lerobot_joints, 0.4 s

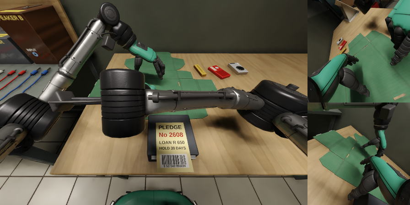R joints 95 15 -75 127 38 -115 91, 445 53 55, 12 1 -99, 99 1 12, 71, tips 15 -12 123, 15 106 124, 6 43 74, -10 40 67, -22 39 60. L joints 86 20 -42 79 82 -92 -44, 609 25 65, 6 -1 -100, 1 100 -1, 96, tips 15 10 124, 21 -104 125, 4 -104 125, -12 -104 122, -28 -102 103. Torso joints 94. Base. Head 0 30. Camera 240 0 329, 64 0 -77, 0 -100 0
{"right_j1.pos": 95.2, "right_j2.pos": 15.5, "right_j3.pos": -74.6, "right_j4.pos": 126.8, "right_j5.pos": 37.9, "right_j6.pos": -114.6, "right_j7.pos": 90.7, "right_grip.pos": 74, "right_thumb_x.pos": 14.5, "right_thumb_y.pos": -11.9, "right_thumb_z.pos": 123.0, "right_index_x.pos": 15.1, "right_index_y.pos": 105.8, "right_index_z.pos": 123.6, "right_middle_x.pos": 6.3, "right_middle_y.pos": 43.2, "right_middle_z.pos": 74.5, "right_ring_x.pos": -10.1, "right_ring_y.pos": 39.8, "right_ring_z.pos": 66.5, "right_little_x.pos": -21.8, "right_little_y.pos": 39.0, "right_little_z.pos": 60.1, "left_j1.pos": 85.9, "left_j2.pos": 19.9, "left_j3.pos": -42.3, "left_j4.pos": 79.5, "left_j5.pos": 81.8, "left_j6.pos": -91.5, "left_j7.pos": -43.9, "left_grip.pos": 100, "left_thumb_x.pos": 15.2, "left_thumb_y.pos": 9.5, "left_thumb_z.pos": 123.8, "left_index_x.pos": 21.0, "left_index_y.pos": -103.8, "left_index_z.pos": 124.9, "left_middle_x.pos": 4.0, "left_middle_y.pos": -104.1, "left_middle_z.pos": 125.2, "left_ring_x.pos": -12.4, "left_ring_y.pos": -103.9, "left_ring_z.pos": 121.6, "left_little_x.pos": -28.1, "left_little_y.pos": -102.4, "left_little_z.pos": 103.2, "t1.pos": 93.6, "forward.pos": 0.0, "left.pos": 0.0, "turn_left.pos": 0.0, "pan.pos": 0.0, "tilt.pos": 29.7}

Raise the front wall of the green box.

{"right_j1.pos": 95.0, "right_j2.pos": 15.5, "right_j3.pos": -74.7, "right_j4.pos": 126.8, "right_j5.pos": 37.9, "right_j6.pos": -114.6, "right_j7.pos": 90.7, "right_grip.pos": 74, "right_thumb_x.pos": 14.6, "right_thumb_y.pos": -12.0, "right_thumb_z.pos": 123.0, "right_index_x.pos": 15.0, "right_index_y.pos": 105.8, "right_index_z.pos": 123.8, "right_middle_x.pos": 5.9, "right_middle_y.pos": 42.8, "right_middle_z.pos": 74.7, "right_ring_x.pos": -10.2, "right_ring_y.pos": 40.0, "right_ring_z.pos": 67.1, "right_little_x.pos": -21.4, "right_little_y.pos": 38.7, "right_little_z.pos": 60.4, "left_j1.pos": 86.9, "left_j2.pos": 21.1, "left_j3.pos": -44.7, "left_j4.pos": 79.5, "left_j5.pos": 83.7, "left_j6.pos": -90.0, "left_j7.pos": -43.8, "left_grip.pos": 100, "left_thumb_x.pos": 15.2, "left_thumb_y.pos": 9.6, "left_thumb_z.pos": 124.1, "left_index_x.pos": 21.1, "left_index_y.pos": -103.2, "left_index_z.pos": 125.2, "left_middle_x.pos": 4.0, "left_middle_y.pos": -104.2, "left_middle_z.pos": 125.3, "left_ring_x.pos": -12.5, "left_ring_y.pos": -103.8, "left_ring_z.pos": 121.6, "left_little_x.pos": -28.1, "left_little_y.pos": -102.4, "left_little_z.pos": 103.2, "t1.pos": 93.4, "forward.pos": -0.3, "left.pos": 0.0, "turn_left.pos": 0.0, "pan.pos": 0.0, "tilt.pos": 29.7}
